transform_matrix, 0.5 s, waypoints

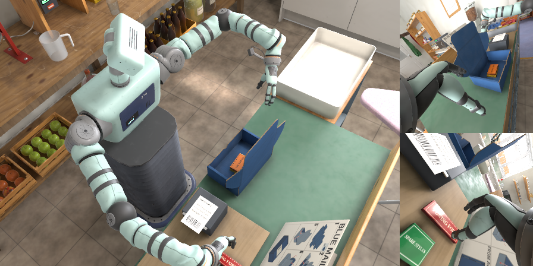R 675 -229 83, 24 5 -97, -1 100 5, 56, tips 13 5 105, 18 73 105, 4 73 105. L 474 328 194, -11 -35 -93, -77 62 -14, 81, tips 13 10 103, 18 -89 104, 4 -89 105. Base. Camera 842 -472 1175, -38 43 -82, 80 60 -6
right matrix: -0.970 -0.009 0.242 0.675 0.004 0.999 0.052 -0.229 -0.242 0.051 -0.969 0.083; gripper: 0.056; thumb: 0.013 0.005 0.105; index: 0.018 0.073 0.105; middle: 0.004 0.073 0.105
left matrix: -0.626 -0.772 -0.109 0.474 -0.703 0.619 -0.352 0.328 0.339 -0.144 -0.930 0.194; gripper: 0.081; thumb: 0.013 0.010 0.103; index: 0.018 -0.089 0.104; middle: 0.004 -0.089 0.105
base: 0.000 0.000 0.000

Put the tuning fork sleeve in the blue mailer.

right matrix: -0.970 -0.009 0.242 0.675 0.004 0.999 0.052 -0.230 -0.242 0.051 -0.969 0.027; middle: 0.003 0.073 0.106
left matrix: -0.626 -0.772 -0.109 0.474 -0.703 0.619 -0.351 0.327 0.339 -0.143 -0.930 0.194; thumb: 0.013 0.010 0.104; middle: 0.004 -0.090 0.105
